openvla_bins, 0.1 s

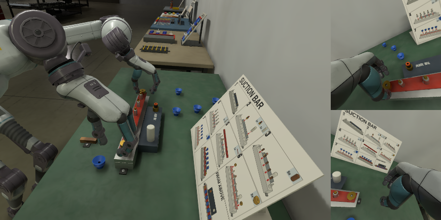R -125 78 445, -6 84 54, 92 26 -30, 38, tips 21 29 153, 34 87 155, 9 87 154. L -93 -96 886, -5 84 55, -96 12 -26, 47, tips 16 -21 153, 34 -88 155, 9 -88 155. Base. Camera 497, 5 -84 -54

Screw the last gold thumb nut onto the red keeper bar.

128 128 128 128 128 128 81 128 128 128 128 128 128 128 128 128 128 127 130 128 128 128 67 129 127 128 128 128 128 128 128 128 128 128 128
